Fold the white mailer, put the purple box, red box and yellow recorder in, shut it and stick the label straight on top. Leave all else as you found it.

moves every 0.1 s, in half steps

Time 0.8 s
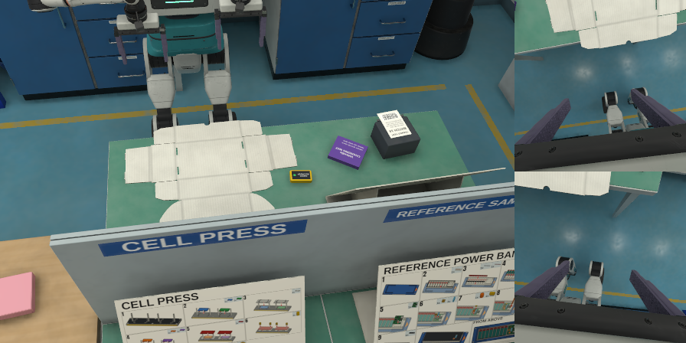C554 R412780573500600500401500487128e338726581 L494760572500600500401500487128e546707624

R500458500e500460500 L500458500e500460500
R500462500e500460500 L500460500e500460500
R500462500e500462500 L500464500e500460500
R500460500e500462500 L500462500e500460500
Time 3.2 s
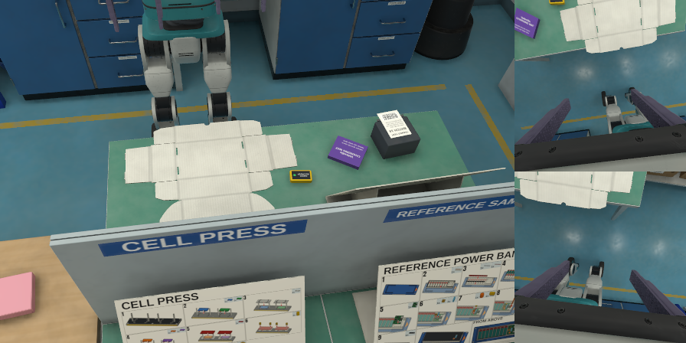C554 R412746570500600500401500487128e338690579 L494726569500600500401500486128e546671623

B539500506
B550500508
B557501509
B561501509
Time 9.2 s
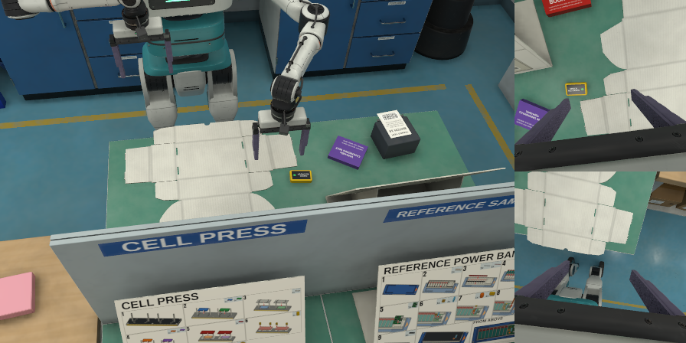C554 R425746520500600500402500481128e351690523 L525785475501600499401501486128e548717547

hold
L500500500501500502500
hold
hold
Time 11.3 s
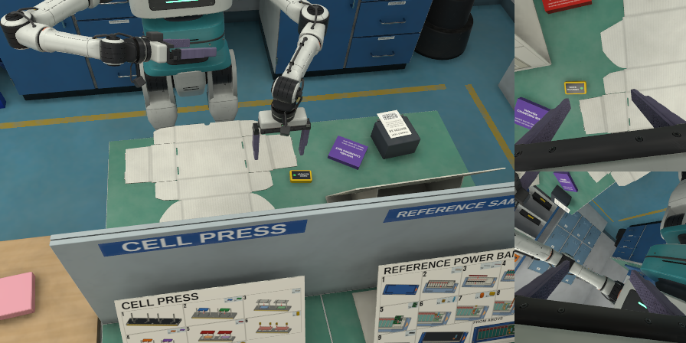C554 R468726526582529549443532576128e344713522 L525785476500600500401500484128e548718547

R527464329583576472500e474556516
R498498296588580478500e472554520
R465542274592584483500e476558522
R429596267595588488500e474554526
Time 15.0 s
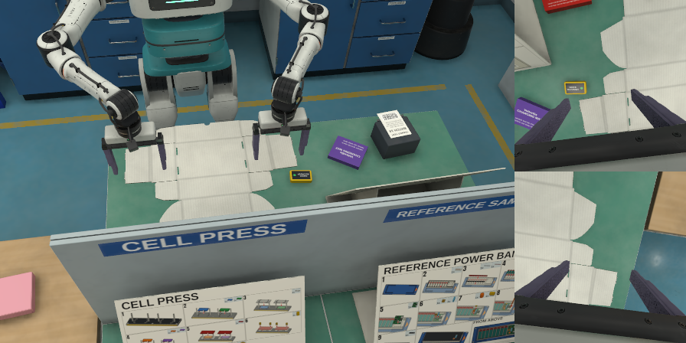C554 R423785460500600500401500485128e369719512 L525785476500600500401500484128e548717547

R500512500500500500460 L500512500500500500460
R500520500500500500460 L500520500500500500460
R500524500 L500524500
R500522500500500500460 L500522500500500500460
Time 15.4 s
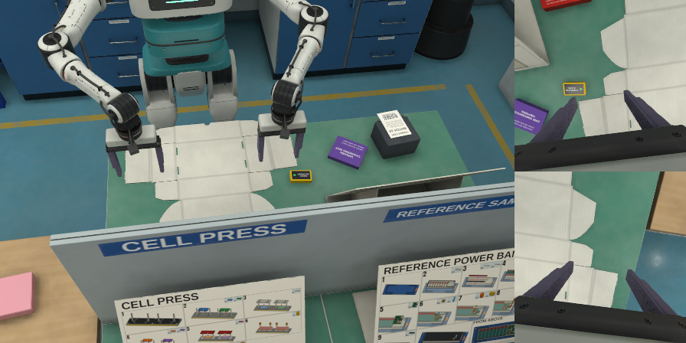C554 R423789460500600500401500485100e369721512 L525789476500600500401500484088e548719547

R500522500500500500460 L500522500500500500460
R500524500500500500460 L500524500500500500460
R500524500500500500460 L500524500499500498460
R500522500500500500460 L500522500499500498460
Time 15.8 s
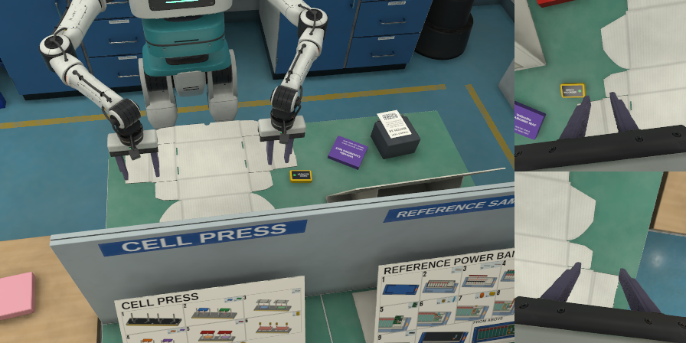C554 R423794460500600500401500485069e369724512 L525794476500600500401500484033e548721547

R500522500500500500460 L500522500500500500467
R499520498500500500460 L500520500
R499512498499500498460 L500512500
R500502500499500498460
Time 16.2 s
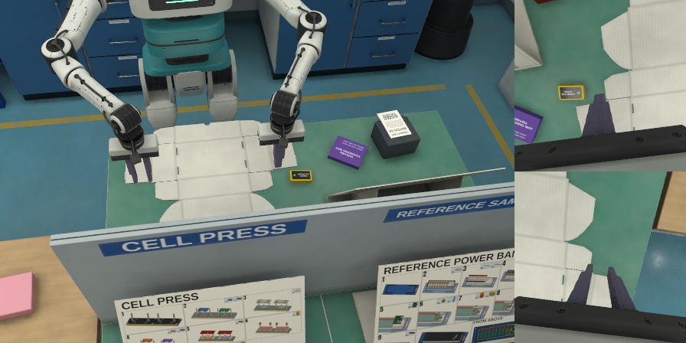C554 R422798459500600500401500485020e369726512 L525798476500600500401500484000e547723547

R500498500500500500479
hold
hold
hold
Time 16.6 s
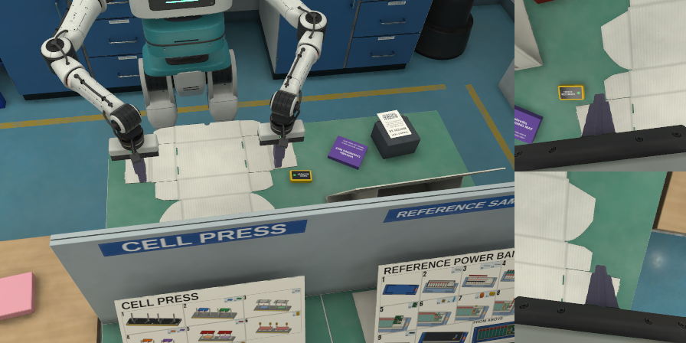C554 R423798460500600500401500485000e369726512 L525798476500600500401500484000e547724547

R505518509 L501518502
R509536518 L501540502
R507552515500502500500 L503554503
R504556505 L503554503500502500500
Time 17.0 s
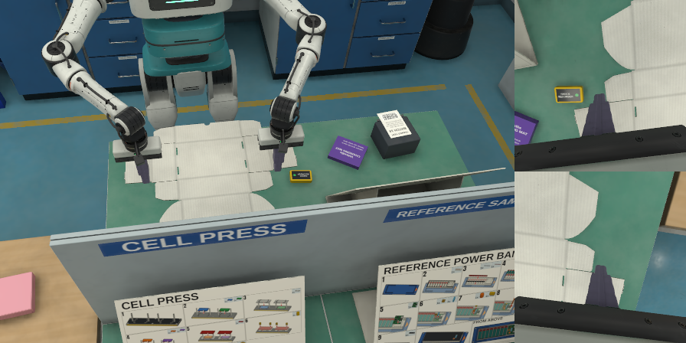C554 R424804462500600500401500485000e369729513 L525805476500600500401500484000e547727547

R503560500e510522502 L502556506
R502558499 L501556504
R500550500 L503550503
R500540500 L501538502
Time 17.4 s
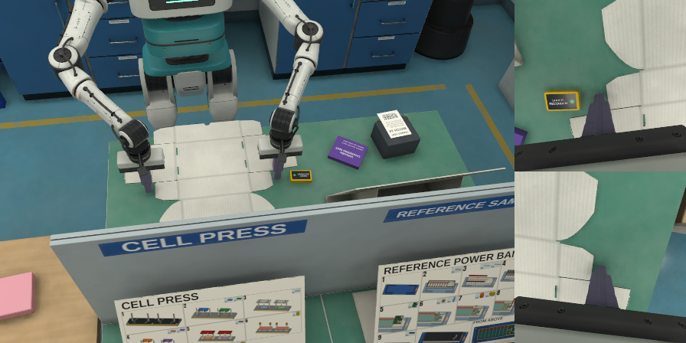C554 R424817462500600501401500485000e371734513 L525817477500600501401500485000e546733547

R500522500 L500520500
hold
L500510500
hold
R503510500 L499510498
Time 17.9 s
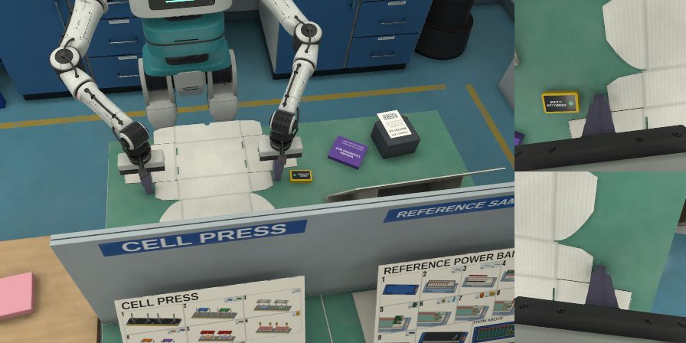C554 R424818462500600500401500485000e372735513 L526818477500600500401500485000e545734547

R506506501 L494506499
R511502501 L489502499
R517502502 L485500497
R515500503 L485500497
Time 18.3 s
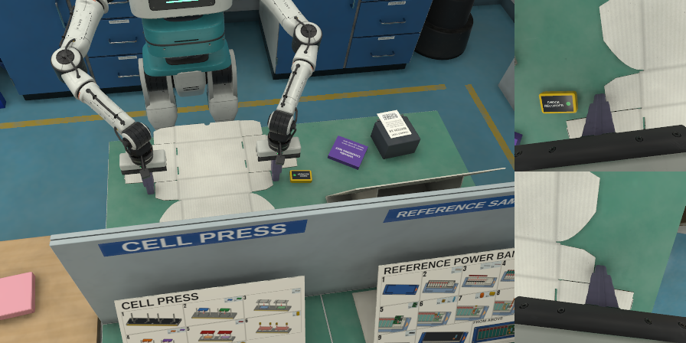C554 R426818462500600500401500486000e373735513 L524818477500600500401500485000e545734547

R511500501 L490500498
R506500501 L494500499
R508496501 L494496499
R508490501 L494490499
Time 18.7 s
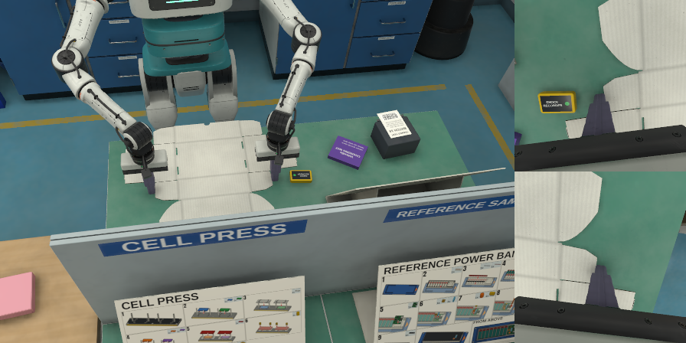C554 R426818462499600500401499486000e373735513 L524818477501600500401501485000e544734547

R508482501 L493482498
R508476501 L490476498
R511472501 L489472499
R514470502 L486472498
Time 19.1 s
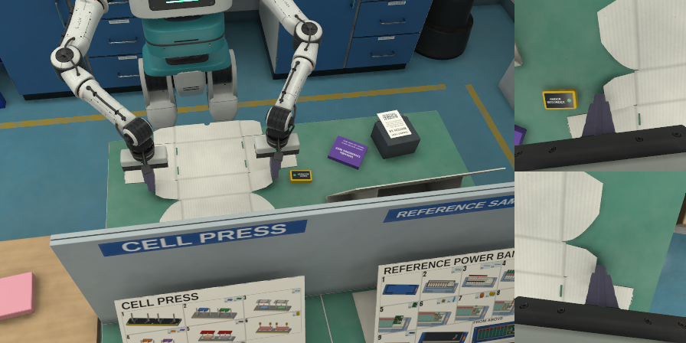C554 R427813462499600500401499486000e373733513 L523813477501600500401501485000e545732547

R518468503 L482468497
R524468504 L476468496
R529470505 L471470495
R533476507 L466476496e492484493
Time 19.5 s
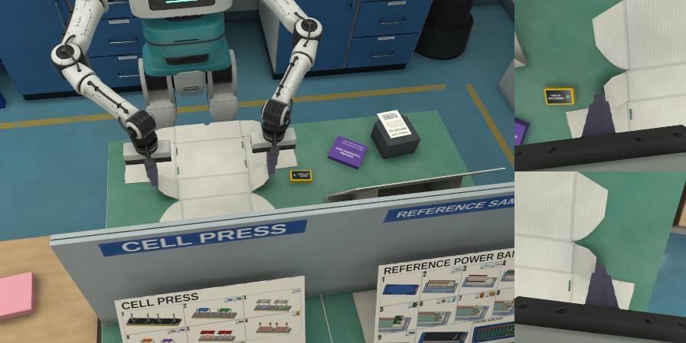C554 R430807463499600500401499486000e375731512 L520807476501600500401501485000e545729546

R539484507 L461484496e489488493
R545492508500498497500 L457494494e483494488
R550502508e535498495 L451502493
R546504507e532494498 L455504492
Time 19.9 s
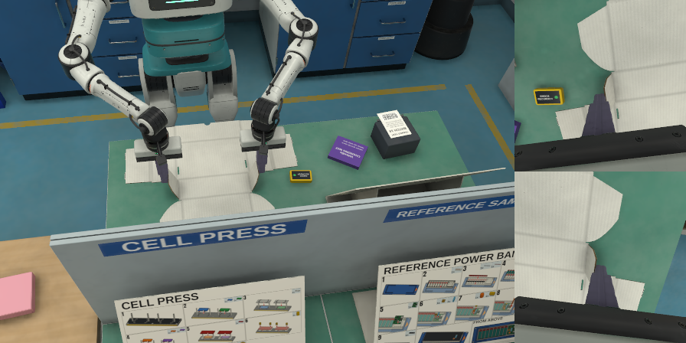C554 R439805464499600500401499485000e380729511 L511805475501600500401501485000e541727543

R543498506500500497500 L457500494498500504500
R541502506501500494500 L458502495498500507500
R541508506502500486500 L459508494498500514500
R539514504502500478500 L461514493498500522500
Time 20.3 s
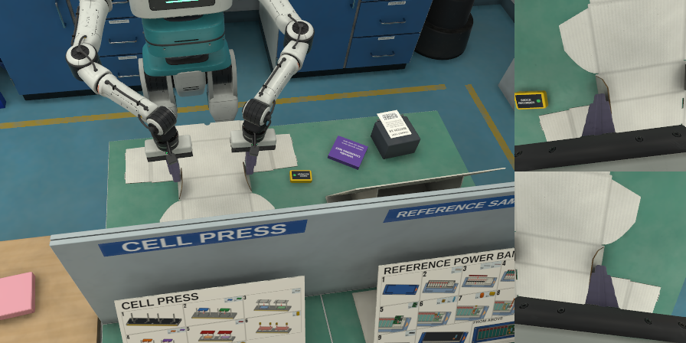C554 R448806466507600501401507485000e385730511 L502806474493600499401493485000e538728542

R537522504504500473500 L464522493496500527500
R535528505503500475500 L468528495496500524500
R528532503502500483500 L472532497498500517500
R521532504501500489500 L478532498499500511500
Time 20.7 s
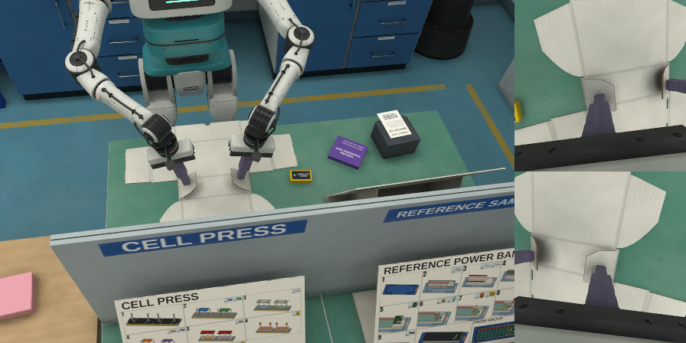C554 R455812466522597503404522485000e383736512 L495812473478597497404477485000e539734543

R515530503 L485530497
R510528502500500497500 L490528498498500501500
R506522501 L494522499
R503516500 L497516500
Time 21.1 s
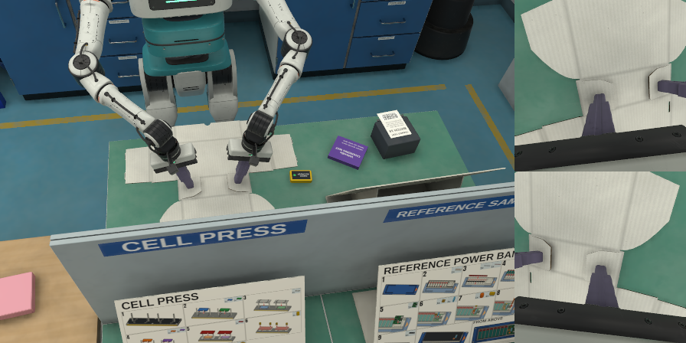C554 R456816467524597503404524485000e384739513 L493816472476597496404476486000e537737543

R503514500
hold
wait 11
R502510499 L500510500
R497494500501500502500 L503494500502500499500
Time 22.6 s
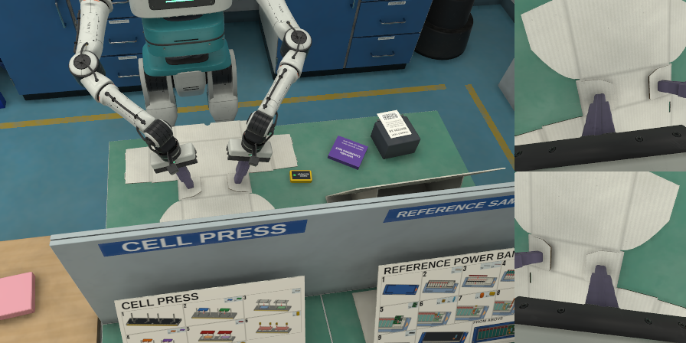C554 R456816467524597503404524485000e384739513 L493816472476597496404476486000e537737543

R489472499499500506500 L511472501502500496500
R471452495497500515500 L529452505502500486500
R454446493496500524500e497452490 L546446507502500478500
R441460491497500528500 L559460509505500471500
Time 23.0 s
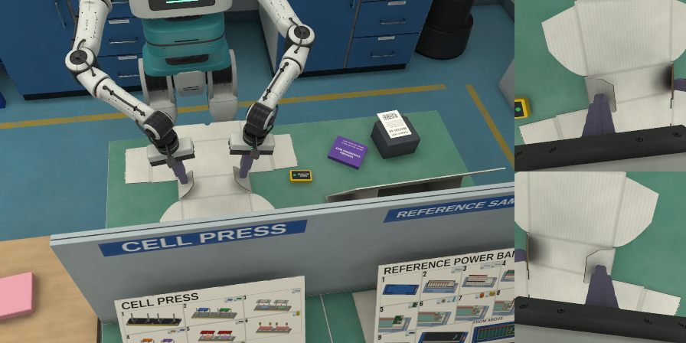C554 R451808466514599502402514485000e383733512 L499808473486599497402486485000e539732543

R431478494497500528500 L567478516505500471500e509468498
R425492524498500520500 L566492544503500482500e547478524
R423498557 L560500578502500493500e581488550
R424506584 L550506604
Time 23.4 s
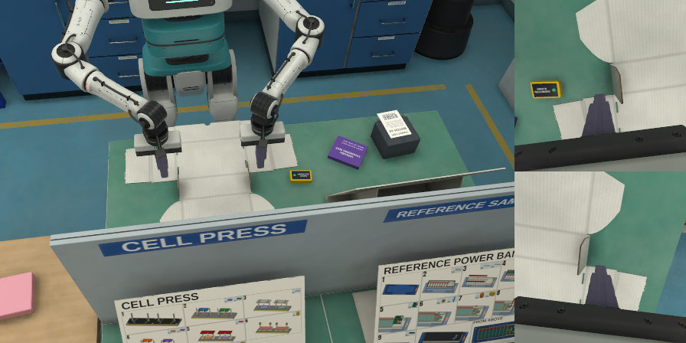C554 R435805471500600499401500485000e372729512 L513805483500600499401500485000e549727548

R428512602 L538508618
R440518614 L522514626
R457518622e424504533 L507518627
R465520623e435502531 L499522627
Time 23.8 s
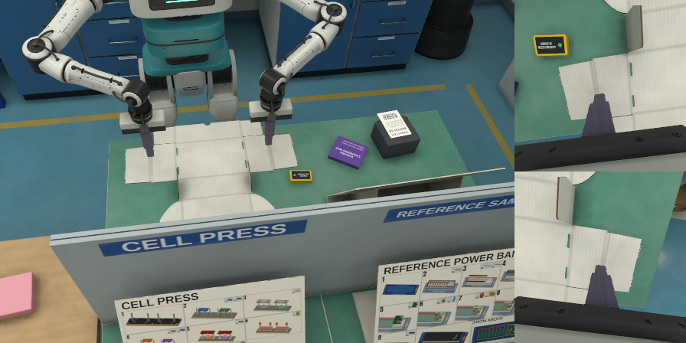C554 R423807491500600499401500485000e351730519 L518807505500600499401500485000e566728566

R467518616e447506530 L497520621e542498569
R474516595 L498516599
R483512568 L497510569
R492508535 L499508537
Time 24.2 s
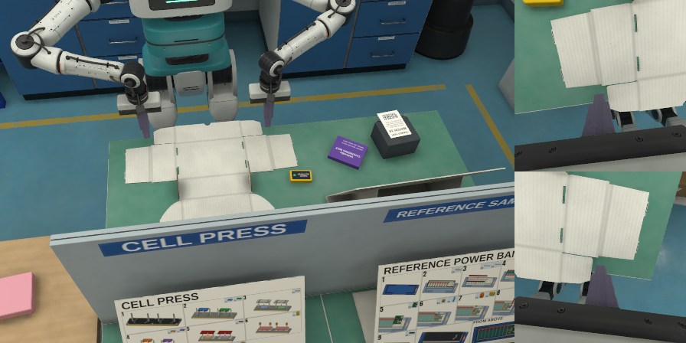C554 R416811515500600499401500485000e342732524 L518811530500600499401500485000e573728579

R497504512
hold
R500500500
R500502500
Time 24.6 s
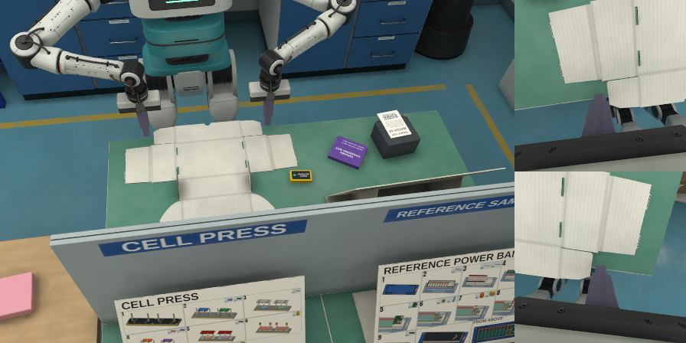C554 R415811516500600500401500485000e342732525 L518811531500600500401500485000e574728579

R503514500 L499508498
R504526502 L497518500
R504532502 L497524500
R504530502 L499524498
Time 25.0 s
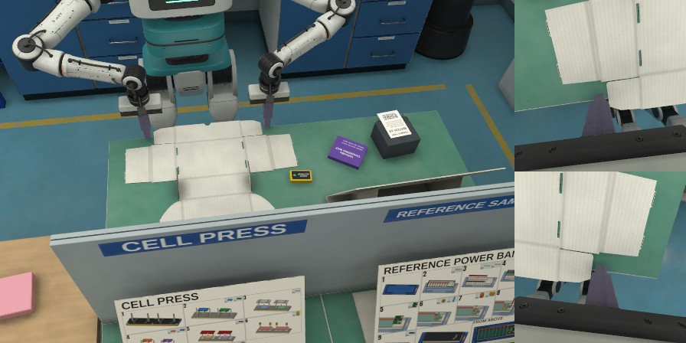C554 R416816517500600500401500485000e343734525 L518814531500600500401500485000e573729579

R507518502 L497524500
R508506501 L497520500
R510502500 L494510499
R510500500 L492502499
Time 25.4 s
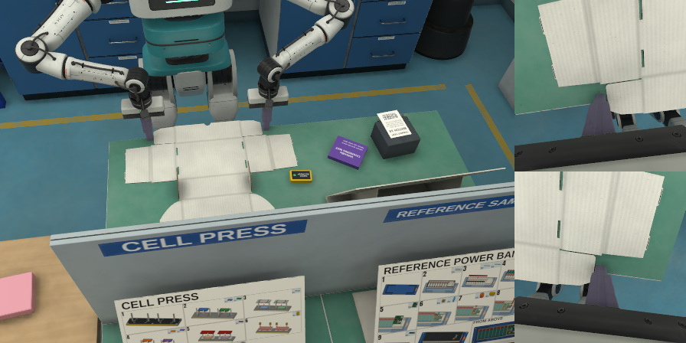C554 R418818517500600500401500485000e345736524 L517818531500600500401500485000e572731578

L490500498
R506500501 L492500499
R504496502
R504492502 L492500499
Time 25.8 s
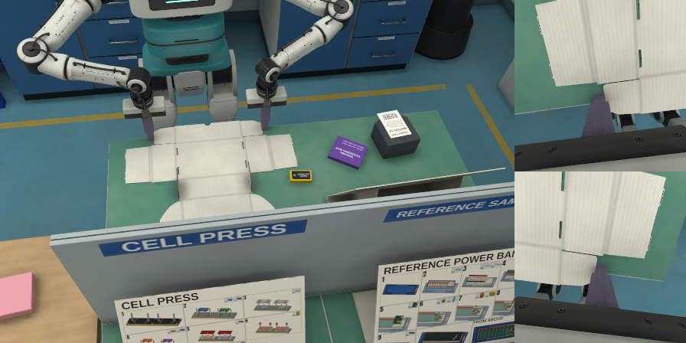C554 R418818517499600500401499485000e345736523 L516818531501600500401501485000e572731577

R506486501 L492496499
R508480501 L492490499
R511476501 L492482499
R512474503 L492478499
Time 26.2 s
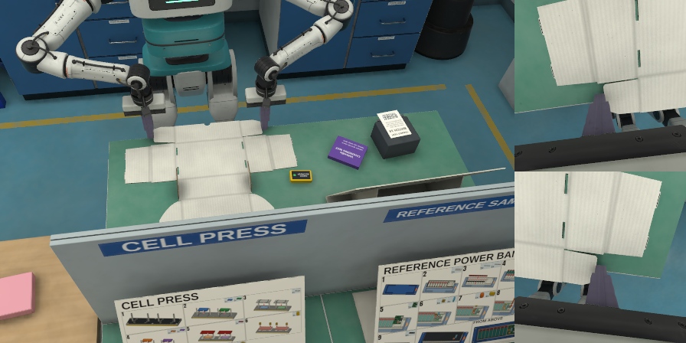C554 R418815517499600500401499485000e346735523 L516817531501600500401501485000e572731576

R515472503 L489474499
R521470504e510484490 L486472498
R525472503 L482470497e498486491
R529476505 L478470498e494486487
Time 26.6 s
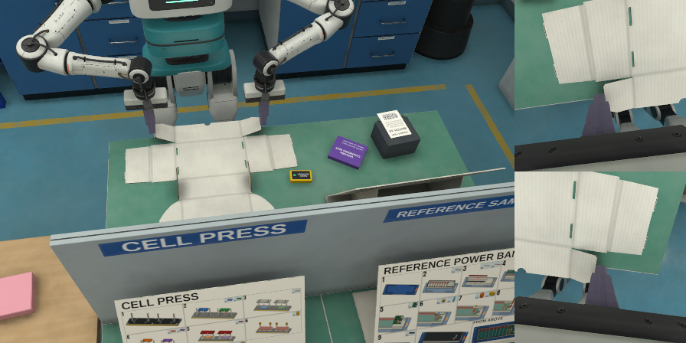C554 R421808517498600500401498485000e348731521 L514810531501600500401501485000e572728576

R535482505 L472472497e492490483
R538488506 L468478495
R543496506 L462486494
R549504507 L457494494
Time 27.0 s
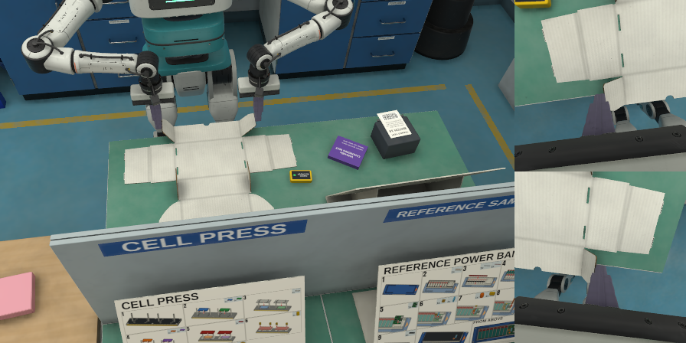C554 R428804518499600500401499485000e354731518 L509805530501600500401501485000e570727571

R542502505500500497500 L457496494
R539500507501502494500 L457496494
R539502507501500489500 L459500494500500503500
R539508504502500486500 L459504494499500506500
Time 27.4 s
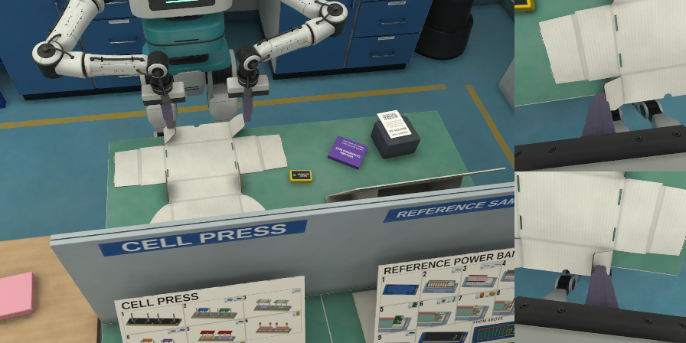C554 R437805520503600501401503485000e360733516 L499805529500600500401500485000e565728565

R537514504502500480500 L459508494497500515500
R535520505502500478500 L459514494496500524500
R531524506502500478500 L464520493496500527500
R528528503503500482500 L468526495496500524500
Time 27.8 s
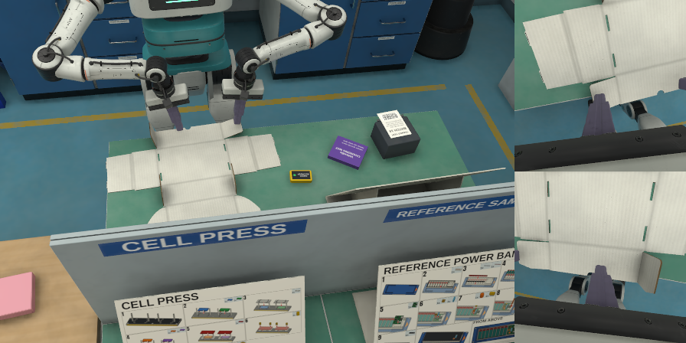C554 R444809521518598503403518486000e357738518 L491807527485599498402485485000e565732566

R521530501501500489500 L473532496498500517500
R515528503499500493500 L478532498499500511500e500512503
R510526502 L483530498
R506522501 L490526498
